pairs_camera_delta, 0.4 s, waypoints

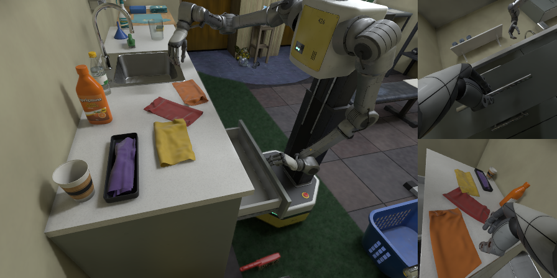R -148 -400 1102, -2 75 66, -50 56 -65, 30, tips 15 28 135, 25 74 136, 6 74 136, -11 74 132. L 308 130 1141, -90 30 30, 43 59 68, 0, tips 17 -43 134, 24 -59 135, 5 -55 134, -11 -54 131. Base. Camera 1505, 3 -75 -66

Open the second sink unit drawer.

R: position x=+1 y=-1 z=+1 grip=-1 thumb thumb_x=+0 thumb_y=-1 thumb_z=+0 index index_x=+0 index_y=+0 index_z=+0 middle middle_x=+0 middle_y=+0 middle_z=+0 ring ring_x=+0 ring_y=+0 ring_z=+0 | L: position x=+11 y=-7 z=+2 rotation rx=+0.0 ry=+0.3 rz=+0.1 thumb thumb_x=+3 thumb_y=-30 thumb_z=-14 index index_x=-2 index_y=+15 index_z=-8 middle middle_x=+0 middle_y=+5 middle_z=-2 ring ring_x=-1 ring_y=+2 ring_z=-1 | base forward=+0 left=+0 turn_left=+0.0
